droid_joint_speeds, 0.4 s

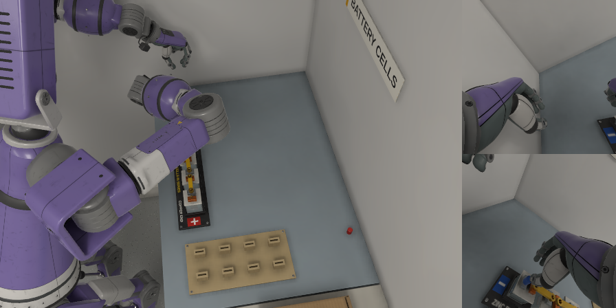R joints 113 9 -110 100 -122 97 -44, 487 -6 133, 1 -1 -100, 75 -66 1, 25, tips 15 27 124, 24 67 125, 6 67 125, -10 40 66. L joints 131 42 -114 96 78 -44 38, 595 123 242, 0 0 -100, -91 42 0, 18, tips 15 -30 124, 23 -63 125, 6 -63 126, -10 -40 66. Torso joints 441. Base. Camera -60 -689 1179, 42 39 -82, 64 -77 -4

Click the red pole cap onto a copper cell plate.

[0.04, 0.22, -0.01, 0.16, 0.00, 0.03, 0.08, 0.71, 0.000, 0.000, 0.000, 0.000, 0.000, 0.000, 0.000, 0.000, 0.000, 0.000, 0.000, 0.000, 0.00, 0.00, 0.00, 0.00, 0.00, 0.00, 0.00, 0.81, 0.000, 0.000, 0.000, 0.000, 0.000, 0.000, 0.000, 0.000, 0.000, 0.000, 0.000, 0.000, 0.000, 0.000, 0.000, 0.000]
